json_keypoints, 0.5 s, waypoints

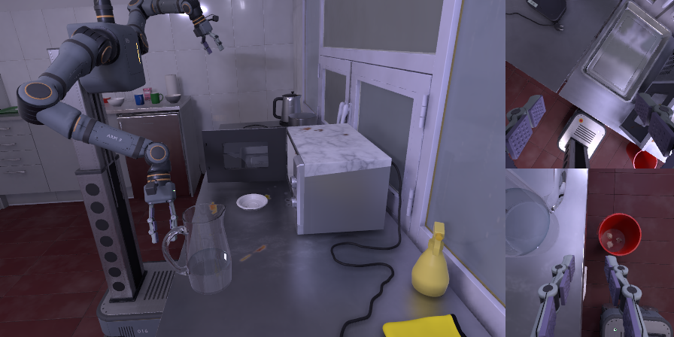R 310 -566 109, 6 -45 -89, -100 -3 -5, 39. L 423 343 561, 41 15 -90, 57 -81 12, 106. Camera 569 -1329 597, 0 93 -37, 100 -2 -6
{"right": {"points": [302.6, -511.4, 215.7, 339.0, -564.7, 110.3, 280.1, -566.5, 107.4]}, "left": {"points": [374.1, 325.4, 668.8, 458.9, 291.9, 568.5, 387.4, 394.4, 552.9]}}

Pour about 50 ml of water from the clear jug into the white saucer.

{"right": {"points": [289.1, -554.5, 222.4, 337.0, -626.8, 134.4, 281.2, -617.9, 116.6]}, "left": {"points": [375.0, 325.1, 668.6, 459.8, 291.6, 568.3, 388.2, 394.1, 552.7]}}
